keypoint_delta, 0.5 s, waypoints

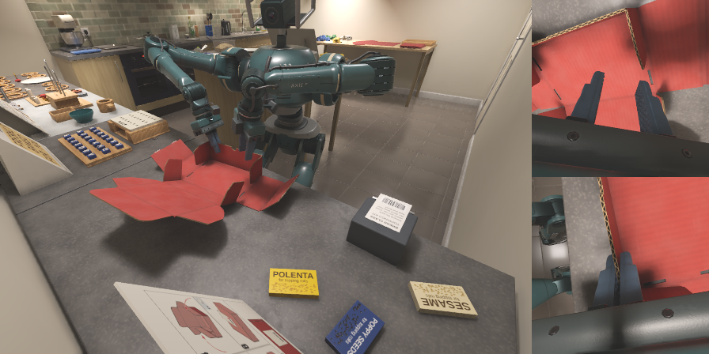R -181 420 778, 32 91 -25, -50 -6 -86, 3. L -67 355 637, -17 98 12, 46 19 -87, 36. Base. Camera 480, -1 58 82, 100 1 0

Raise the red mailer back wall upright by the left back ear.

R500501500498499496502500504 L488487455480504478553498547 B500500500
